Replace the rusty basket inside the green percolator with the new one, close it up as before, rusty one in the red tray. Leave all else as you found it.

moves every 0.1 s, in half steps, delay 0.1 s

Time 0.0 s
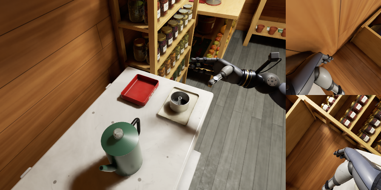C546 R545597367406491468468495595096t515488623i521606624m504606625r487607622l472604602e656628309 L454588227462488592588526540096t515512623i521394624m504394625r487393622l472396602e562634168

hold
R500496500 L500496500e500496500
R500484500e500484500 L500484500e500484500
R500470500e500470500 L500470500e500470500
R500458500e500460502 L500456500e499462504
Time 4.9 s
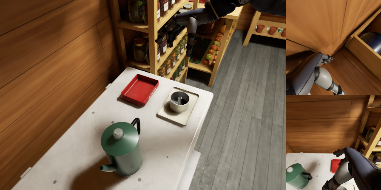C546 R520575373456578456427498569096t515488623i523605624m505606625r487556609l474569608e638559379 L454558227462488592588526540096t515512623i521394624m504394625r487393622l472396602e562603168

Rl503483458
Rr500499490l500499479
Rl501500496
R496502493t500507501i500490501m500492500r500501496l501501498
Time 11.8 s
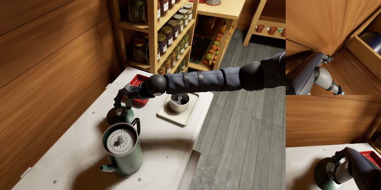C546 R468642361458586471444500583023t515526624i524564625m506562625r490542556l478542551e583596355 L454558227462488592588526540096t515512623i521394624m504394625r487393622l472396602e562604169

R502528500
R502512500
hold
hold
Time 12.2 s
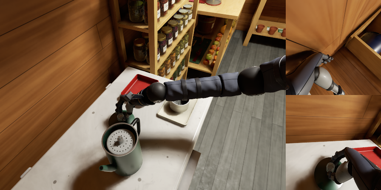C546 R468649361457586471444500583023t515525624i524564625m506562625r490542556l478542551e583598352 L454558227462488592588526540096t515512623i521394624m504394625r487393622l472396602e562604168

hold
Rt501510498i499495499m500495498
Rt500501500i500499500m500499500
Rt500499500i500502500m500502500
Rt500497500i500503500m500503500
Rt500497500i500504500m500504500
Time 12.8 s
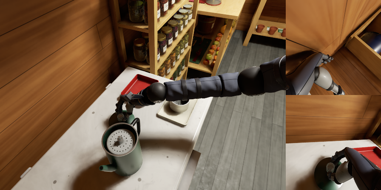C546 R468649361457586471444500583025t515524624i524565625m507562625r490542556l478542551e583598352 L454558227462488592588526540096t515512623i521394624m504394625r487393622l472396602e562604168

Rt500494500i500507500m500510500r500499502l500499502
Rt500497500r501497503l500499504
Ri500505500m500507500r500499506l500499503
R500496500r500499504l501499505
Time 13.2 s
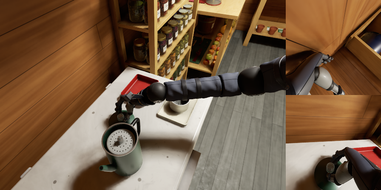C546 R468649361457586471444500583038t515519624i524572625m507571625r490541558l478541553e583598352 L454558227462488592588526540096t515512623i521394624m504394625r487393622l472396602e562604168

R500478500r500500503
R500454500r500500502l501499504
R500424500504496499500r500500502
R499400496505490497500r500500502
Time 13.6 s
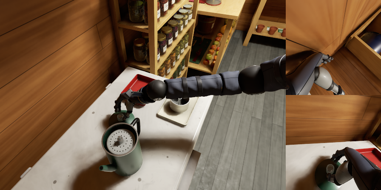C546 R468645361457586471444500583040t515519624i524574625m507574625r490540562l479539558e583597353 L454558227462488592588526540096t515512623i521394624m504394625r487393622l472396602e562604168

R500386492507486494500r500500502l500500501e492462543
R501386485509484494500r500500502e487460542
R502394473511484493500e483464533
R505406460511484493500
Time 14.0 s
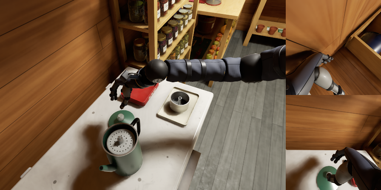C546 R468622360462588473437497578040t515519624i524574625m507574625r490540565l479539560e583590361 L454558227462488592588526540096t515512623i521394624m504394625r487393622l472396602e562603168

R508438440511484493500
R512472423509484494500
R514492404509484494500
R516498393511484493500
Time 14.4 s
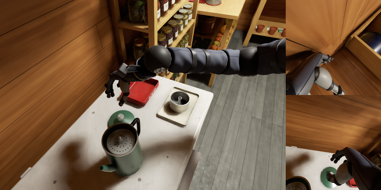C546 R470609348469592476429495570040t515519624i524574625m507574625r490540566l479539560e579587363 L454558227462488592588526540096t515512623i521394624m504394625r487393622l472396602e562604168

R517500389509484494500e473512472
R517502393507486494500e472510470
R514506414505490497500e479512472
R509512442503494497500
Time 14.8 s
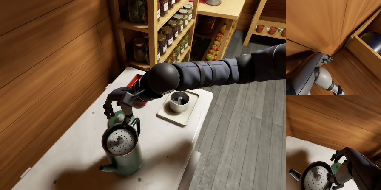C546 R474609325476595479421494561040t515519624i524574625m507574625r490540566l479539560e574590357 L454558227462488592588526540096t515512623i521394624m504394625r487393622l472396602e562604169

R506510472
hold
hold
hold
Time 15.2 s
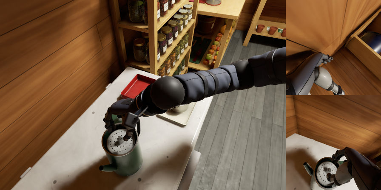C546 R476610317478595480420493559040t515519624i524574625m507574625r490540566l479539560e572592354 L454558227462488592588526540096t515512623i521394624m504394625r487393622l472396602e562604169

R500516502t500504500i500496500m500496500
R500530502t500505500i500495500
R500534502i500495500m500496500
R500530502t500504500i500495500m500496500
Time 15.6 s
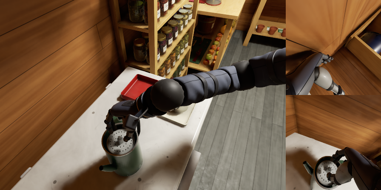C546 R476613317478595480420494559034t515522624i524571625m507571625r490540566l479539560e573593353 L454558227462488592588526540096t515512623i521394624m504394625r487393622l472396602e562604169

R500524500t500504500m500496500
R500520500m500499500
R500510500m500499500
Rt500505499i499497500m500497500l500500499
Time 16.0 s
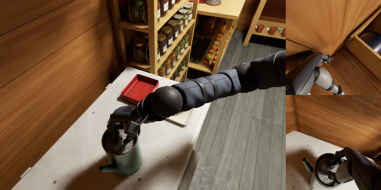C546 R476619318478595480420494559025t515527624i524566625m507567625r490540566l479539560e575594353 L454558227462488592588526540096t515512623i521394624m504394625r487393622l472396602e562604169

Rt500501500i499500500m500499500l501500500
Rt500499500i500501500
R500500500t500502500i501496500m500497500
Rt500504500m500496500
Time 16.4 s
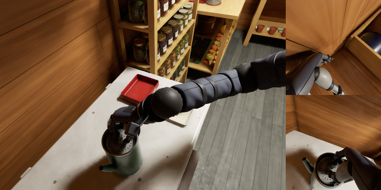C546 R476619318478595480420494559023t515528624i523566625m507566625r490540566l479539560e575594353 L454558227462488592588526540096t515512623i521394624m504394625r487393622l472396602e562604169

R500502500t500504500i500495500m500496500
Rt500503500i500495500m500496500
Rt500503500i500495500m500496500
Rt500499500i500499500m500496500
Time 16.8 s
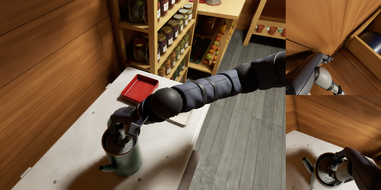C546 R476619318478595480420494559014t515532624i524560626m507561625r490540566l479539560e575594352 L454558227462488592588526540096t515512623i521394624m504394625r487393622l472396602e562604169

Rt500501500i499498499m499500500
Rt501507498i499496498m500499499r500501499l500500499
Rt501512497i499494498m500497498r500500497l500500497
hold
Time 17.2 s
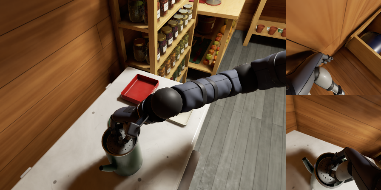C546 R476619318478595480420494559012t515532624i524559625m506559625r490540565l479539559e575594352 L454558227462488592588526540096t515512623i521394624m504394625r487393622l472396602e562604169

Ri499493498r500500497
Rt501507498i499494498r500500497l501500498
Rl501501498
R500498500t502507498r500500497l501501498
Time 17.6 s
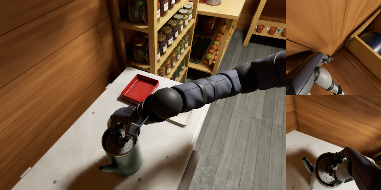C546 R476619318478595480420494559010t514533624i525559625m506558624r490540562l479539556e575594352 L454558227462488592588526540096t515512623i521394624m504394625r487393622l472396602e562604169

R500486500t502508498r500500497l500500498
R500470500
R500450500r500501497l500500498
R506438501e483480514
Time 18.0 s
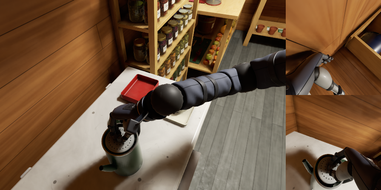C546 R476615318478595480420494559010t515533624i525559625m506558624r490540559l479540554e574594353 L454558227462488592588526540096t515512623i521394624m504394625r487393622l472396602e562604169

R525444510
R551460523500502500500r499501499l500501499
R576480535500504500500
R592492542500504500500t503509497i498494498r499501499
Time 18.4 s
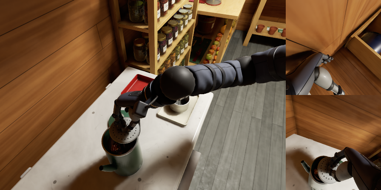C546 R483605321477595480420493560010t515533624i525559625m506558624r490541557l479541552e575591357 L454558227462488592588526540096t515512623i521394624m504394625r487393622l472396602e562604169

R595498543500504500500t503511497i498493498m499497499r500502499l500501499
R587504539500504500500t503512496m499496499e590486540
R569526531500504498500i498492498e583488529
R551552523500504498500e576496515
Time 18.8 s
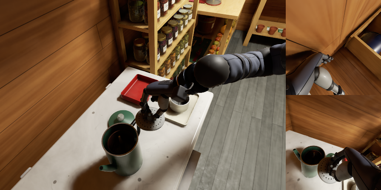C546 R502605330476595481422493562010t515534624i524559626m506558624r490543556l478542551e593590366 L455558227462488592588526540096t515512623i521394624m504394625r487393622l472396602e562604168

R537580516500504500500i498491497e567506498
R525598510500504500500e559512488
R516608506500506500500e544518479
R511610503500506500500
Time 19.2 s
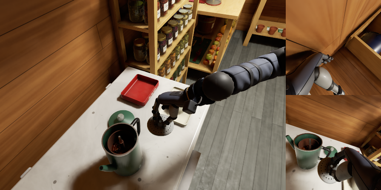C546 R509623333476595482424493565010t515534624i524559626m506558625r490543556l478542551e608590366 L454558227462488592588526540096t515512623i521394624m504394625r487393622l472396602e562604169

R507610502500504500500
R504606501500504500500
R502590500
R502568500e502514483
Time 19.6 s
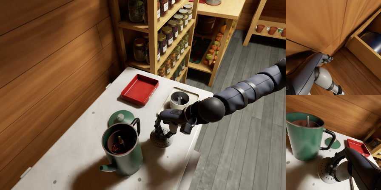C546 R510646333476595482426494567010t515534624i524559626m506558625r490543556l478542551e614595360 L454558227462488592588526540096t515512623i521394624m504394625r487393622l472396602e562604168

R500546500
R500530502t501511497
R500514500
hold
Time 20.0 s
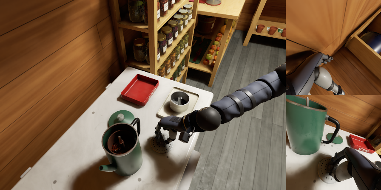C546 R510655333475595482426493567010t515534624i524559626m506558625r490543556l478542551e614598357 L454558227462488592588526540096t515512623i521394624m504394625r487393622l472396602e562604169

hold
hold
Rt501506499i499496499m500498499
R500498500t501500500i500500501m500499500
Rt500499500i500502500m500502500
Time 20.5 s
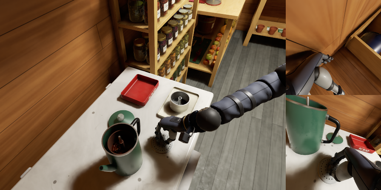C546 R510655333475595482426493567010t514534624i524559626m505558625r490543556l478542551e614598357 L454558227462488592588526540096t515512623i521394624m504394625r487393622l472396602e562604169

Rt500497500i500503500m500503500
Rt500496500i500504499m500505500
Rt500495500i500506499m500506500r500499502l500499501
Rt500497500m500505500r500497503l501497503
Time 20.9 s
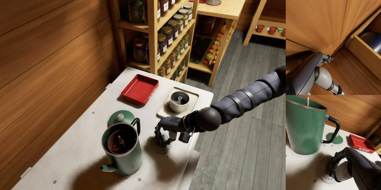C546 R510655333475595482426493567016t514531624i524562626m506561625r490543556l478542551e614598357 L454558227462488592588526540096t515512623i521394624m504394625r487393622l472396602e562604169

Ri500502500r500498506l500499504
R500496500t501500500r500499504l500499503
R500478500m501501500r500500503l500501504
R500456500502500500500r500500502l501499504
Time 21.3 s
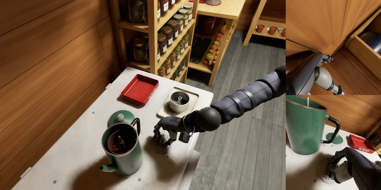C546 R510655333475595482426493567024t514528624i524566625m506566625r490540561l478540555e614598357 L454558227462488592588526540096t515512623i521394624m504394625r487393622l472396602e562604169

R498424500504496499500r500500502l501499504
R498400499505490497500r500500502e484472537
R493388498507486496500r500500502e473466541
R490388494509484496500r500500502e464468537
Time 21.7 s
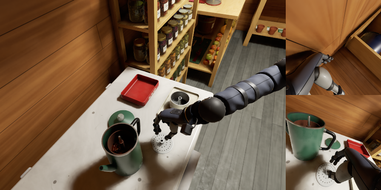C546 R510640333477596484424492565024t515528624i524566626m506566625r490540563l479539559e613594362 L454558227462488592588526540096t515512623i521394624m504394625r487393622l472396602e562604169

R484388492511482495500r500500502
R476392487513480495500
R463414482511482495500
R449442475509484496500
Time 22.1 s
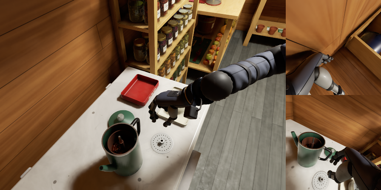C546 R507616332481598489416490554024t515528624i524566626m507566625r490540566l479539559e603589368 L454558227462488592588526540096t515512623i521394624m504394625r487393622l472396602e562604169

R429472468509484494500
R410490460511484495500
R401500454509484496500e397494463
R402502453509486496500e404488461
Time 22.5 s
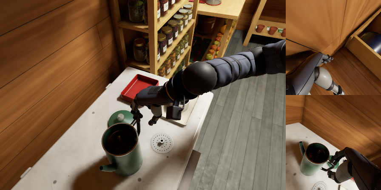C546 R493608325486599495410490543024t515528624i524566626m507566625r490540566l479539559e583588364 L455558227462488592588526540096t515512623i521394624m504394625r487393622l472396602e562604169

R424508465506490499500
R449512475504494501500
R477510489
hold
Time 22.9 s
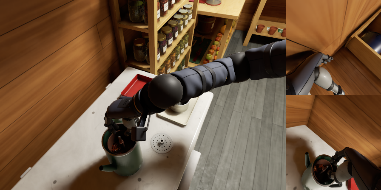C546 R476610318489599499407490535024t515528624i524566626m507566625r490540566l479539559e568587357 L454558227462488592588526540096t515512623i521394624m504394625r487393622l472396602e562603168

hold
hold
R500516500
R500532500
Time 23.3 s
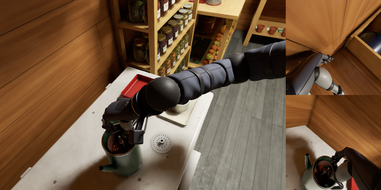C546 R476610317488599499407489535024t515528624i524566626m507566625r490540566l479539559e567587356 L454558227462488592588526540096t515512623i521394624m504394625r487393622l472396602e562603168

R500546500
R500550500
R500544500
R502534500
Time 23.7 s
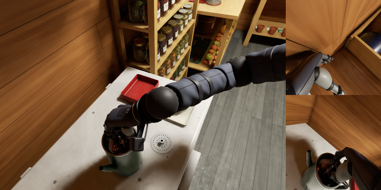C546 R475619317488599499407489535024t515528624i524566626m507566625r490540566l479539559e570590355 L454558227462488592588526540096t515512623i521394624m504394625r487393622l472396602e562603168

R500524500
R500520500
hold
hold
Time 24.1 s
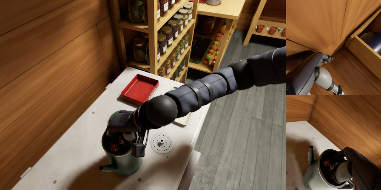C546 R475625317488599499407489535024t515528624i524566626m507566625r490540566l479539559e571592353 L454558227462488592588526540096t515512623i521394624m504394625r487393622l472396602e562603168

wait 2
R500502500t500504500i500495500m500497501
Rt500505500i500494500m500496501
Ri500494500m500496500
Rt500504500i500494500m500494500
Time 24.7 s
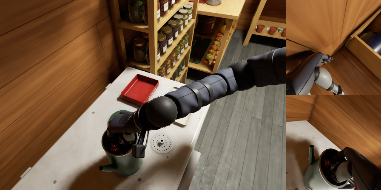C546 R475625317488599499407489535018t515530624i524562626m507564626r490540566l479539559e572592353 L454558227462488592588526540096t515512623i521394624m504394625r487393622l472396602e562603168

Rt500504500i500494500m500494500
Rt500504500i500494500m500495500
Rt500499500i500499500m500494500
Ri499500499m500494500
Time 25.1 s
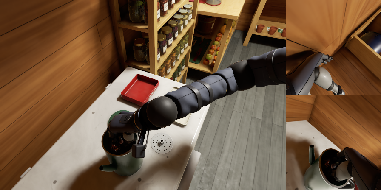C546 R475625317488599499407489535009t515533625i524557626m507558626r490540566l479539559e572592353 L454558227462488592588526540096t515512623i521394624m504394625r487393622l472396602e562603168

Rt500504499i499495498m500499499
Rt501510497i499493498m500499498r500500499l500500499
Rt501511497r500500497l501500497
Rt501511497m499497498
